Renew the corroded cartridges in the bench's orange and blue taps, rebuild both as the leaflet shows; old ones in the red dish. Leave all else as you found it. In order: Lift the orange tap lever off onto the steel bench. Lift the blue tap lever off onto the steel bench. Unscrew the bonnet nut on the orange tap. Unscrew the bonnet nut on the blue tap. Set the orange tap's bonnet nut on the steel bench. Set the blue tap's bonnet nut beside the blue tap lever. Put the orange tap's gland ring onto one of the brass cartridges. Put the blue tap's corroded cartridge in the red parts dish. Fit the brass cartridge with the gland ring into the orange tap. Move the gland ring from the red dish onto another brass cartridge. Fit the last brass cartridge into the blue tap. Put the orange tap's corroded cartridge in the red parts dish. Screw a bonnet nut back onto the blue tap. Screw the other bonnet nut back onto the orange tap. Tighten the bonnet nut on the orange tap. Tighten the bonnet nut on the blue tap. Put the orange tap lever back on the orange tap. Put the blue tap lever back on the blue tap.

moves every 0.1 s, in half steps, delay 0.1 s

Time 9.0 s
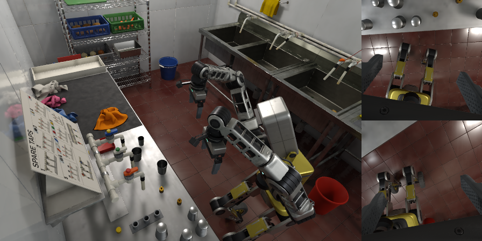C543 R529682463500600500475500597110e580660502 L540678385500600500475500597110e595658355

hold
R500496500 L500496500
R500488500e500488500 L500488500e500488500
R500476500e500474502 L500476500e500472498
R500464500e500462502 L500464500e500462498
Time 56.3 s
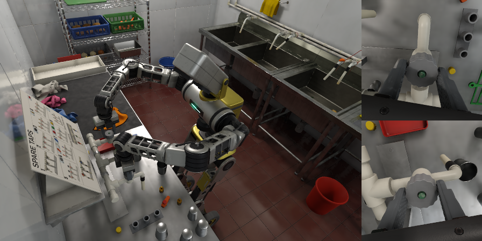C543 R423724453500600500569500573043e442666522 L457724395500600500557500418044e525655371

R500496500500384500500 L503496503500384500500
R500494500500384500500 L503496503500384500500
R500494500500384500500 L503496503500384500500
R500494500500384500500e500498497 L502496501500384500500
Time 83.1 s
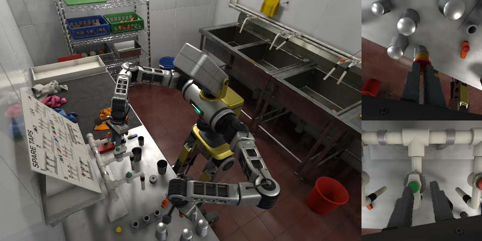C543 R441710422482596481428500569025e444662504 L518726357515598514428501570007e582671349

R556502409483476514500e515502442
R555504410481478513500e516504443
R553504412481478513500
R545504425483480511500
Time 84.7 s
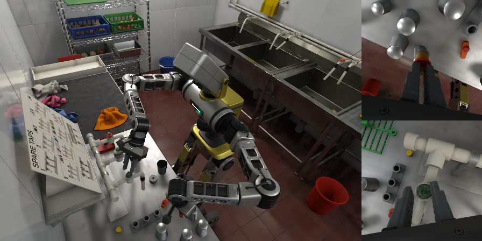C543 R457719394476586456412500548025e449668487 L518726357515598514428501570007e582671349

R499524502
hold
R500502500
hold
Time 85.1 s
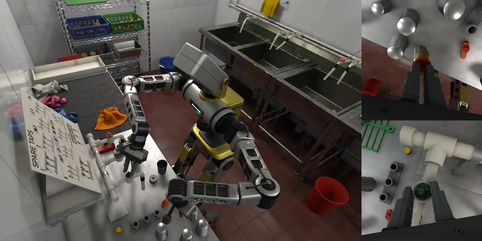C543 R457722394476586456412500548025e448669487 L518726357515598514428501570007e582671349

R500500500500500500474
hold
hold
hold
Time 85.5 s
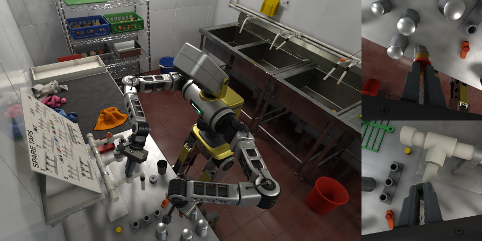C543 R457722394476586456412500548008e448669487 L518726357515598514428501570007e582671349

hold
hold
R500490500 L495498503
R500478500 L489496507500502500500
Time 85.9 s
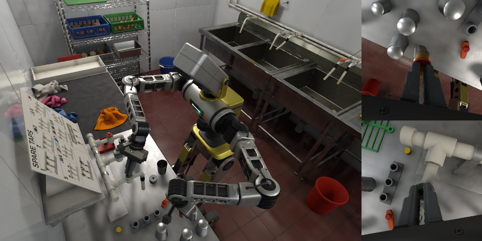C543 R457722394476587456412500548008e448669487 L518726357515598514428501570007e582671349

R500464500 L480494515500506500500
R496454505 L470492520500510500500
R479448525500502500500 L461488525500512500500
R463448547 L453486528502512501500
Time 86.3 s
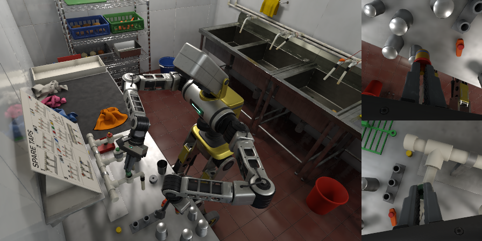C543 R457713395476586456412500548008e449666488 L513724360516598513432501574007e578670349

R449454564500504500500 L449486533502512501500
R442462572500506500500 L448486534500512500500
R439468576500506500500 L449486533500512500500
R436478579500506500500 L449484533500512500500
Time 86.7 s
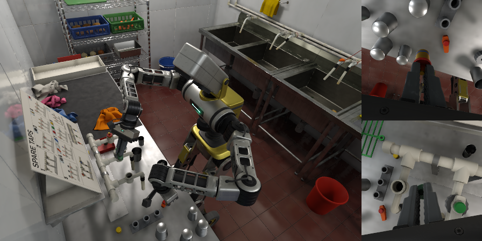C543 R445704410474586456414500551008e445662502 L502721367517598512439500580007e565667349

R435488581500508500500 L449484533500512500500e443480515
R433496582500508500500 L449486533500512500500e443480518
R433504582500506500500 L450486531499512502500e446490517
R435510581503506500500 L449486533499512502500e446490520
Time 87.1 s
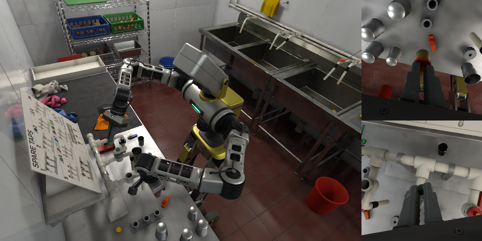C543 R430702428472586457417501556008e443663520 L490718374518598511447500585007e553664353

R435514581503508500500 L449484533500512500500e444492523
R433516580500508500500 L449484533502512501500e444492526
R436520579500506500500 L449486533502512501500
R436524579500506500500 L447486532500512500500
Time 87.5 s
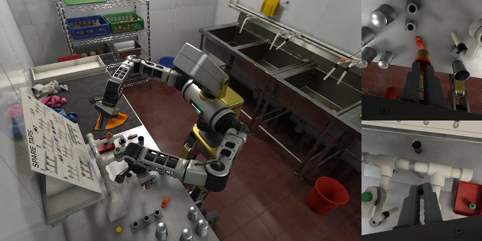C543 R414706448470587460420500560008e445668540 L478714382519598509456500590007e537662359

R436532577500508500500 L447486532500512500500
R441544573500508500500 L449488533499512502500
R453560559502508501500 L450488531499512502500
R461578546502508501500 L451488530500512500500
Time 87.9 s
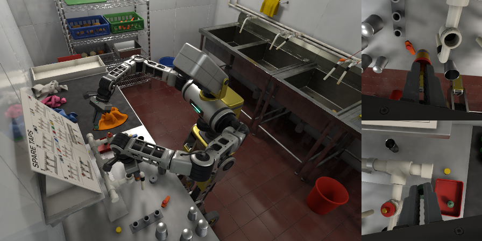C543 R403713462468587461423501564008e448672548 L468712389519598507464500593007e528661366

R470590535500506500500e507526516 L457490526500510500500
R476596529500506500500e507524514 L465494523500508500500
R484598523499506502500e503528505 L477496515499506502500
R489600517500506500500e502528501 L486496507499504502500
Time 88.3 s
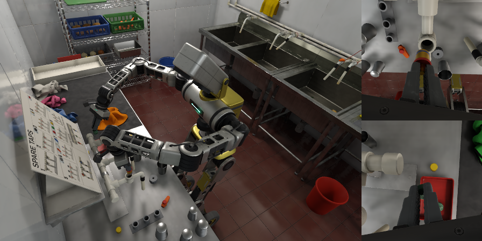C543 R396736470466586463427500568008e450680553 L459710395520598506471500596007e518661376

R492600509
R499594502 L499500502
R500570500
R500542500
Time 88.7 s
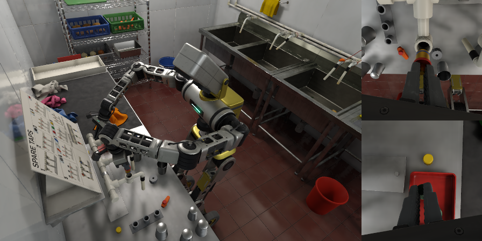C543 R395755471466587464428500569008e449685551 L458710395520598505472500596007e517661376

R502520501
hold
hold
hold
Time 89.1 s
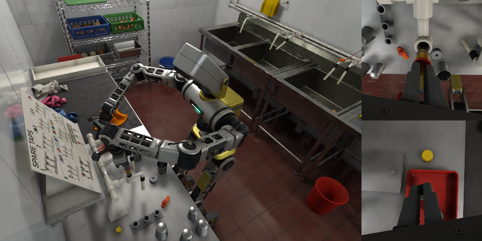C543 R395759471466587464428500569008e449687550 L458710395520598505472500596007e517661376

R500504500 L500512500501502498500
R500512500 L501524498
R498524499 L501528498
R498530499499500502500 L500524500
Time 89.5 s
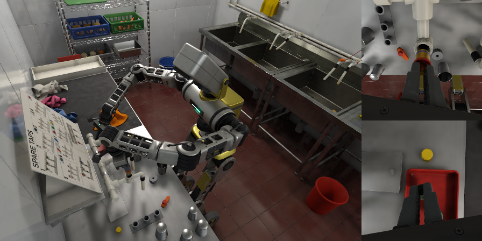C543 R395762471466587464428500569008e448688549 L458714395520598506472500596007e517663376

R500530500 L500522500502500501500
R502524501 L502520501
R500516500 L500520500
R500512500 L500520500
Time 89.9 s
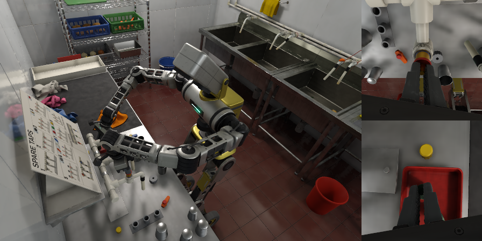C543 R395767471465586464428500569008e448691548 L458719395520598506472499596007e517665375

R500508500 L500518500
R500508500 L500516500
hold
L500504500
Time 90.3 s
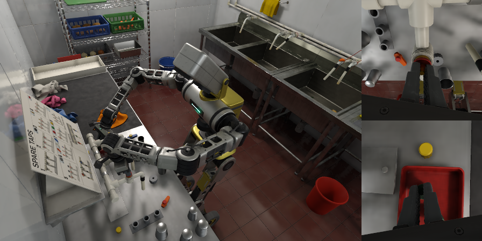C543 R395768471465586463428500569008e448691547 L458722395520598506472499596007e517667375

hold
hold
R502504501501500498518 L500504500500500500518
hold
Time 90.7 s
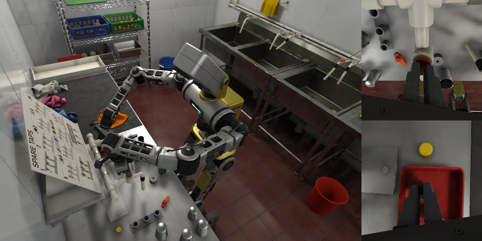C543 R395768471465586463428500569008e448691547 L458722395520598506472500596008e517667375

hold
hold
R500488500 L500494500
R498472499 L500484500
